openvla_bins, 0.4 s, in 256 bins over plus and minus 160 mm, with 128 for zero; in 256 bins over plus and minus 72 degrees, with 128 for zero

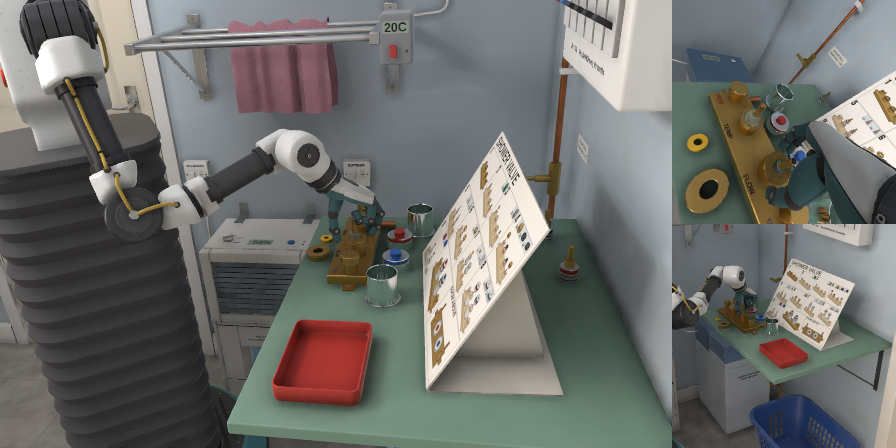R 38 17 1179, 7 90 42, 91 -23 34, 58, tips 15 10 124, 24 83 125, 7 83 126, -10 40 66, -21 39 60. Base. Camera 592, -7 -90 -43

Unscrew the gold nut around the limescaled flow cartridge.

128 134 131 128 128 128 115 128 133 128 128 122 128 128 122 128 128 128 128 128 128 128 128 128 128
